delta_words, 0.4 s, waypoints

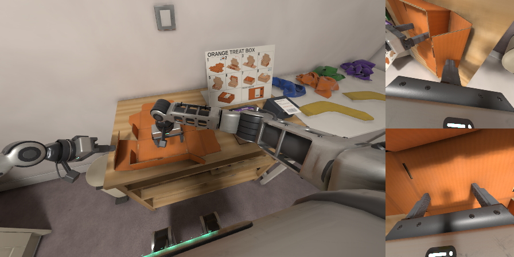R -108 501 339, -2 100 6, -97 0 -25, 100. L -317 433 263, 45 73 51, -83 55 -6, 0. Base. Head -15 50. Camera 516, 0 76 64, 100 0 0

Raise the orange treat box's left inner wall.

R right 2 down 13 near 3 tipnear 1 open 1 L right 52 up 19 away 12 tipnear 1 ccw 1 tipleft 4 B500500500
